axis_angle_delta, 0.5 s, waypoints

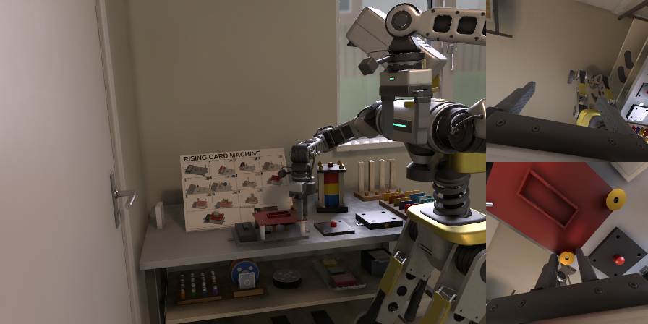R 321 -247 845, 0 0 -100, -64 -77 0, 32. L 269 301 1179, 0 0 -100, 0 -100 0, 110. Base. Camera 683 1042 1293, -13 -97 -19, -99 14 -6

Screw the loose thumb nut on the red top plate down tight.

right position: 0.0 0.0 0.0; rotation: 0.00 0.00 1.00 67.8
left position: 0.0 0.0 0.0
base: 0.0 0.0 0.0
